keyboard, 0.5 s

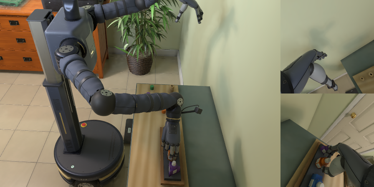R 159 877 620, 0 100 0, -11 0 -99, 33, tips 15 23 124, 24 71 125, 7 70 125, -10 40 66, -21 39 60. L 257 534 1175, 0 100 0, -100 0 3, 96, tips 15 12 123, 21 -106 124, 4 -106 125, -13 -107 122, -28 -104 102. Base. Camera 985, 1 66 75, 100 -2 0

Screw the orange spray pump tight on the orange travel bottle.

R> a1 q47 x1
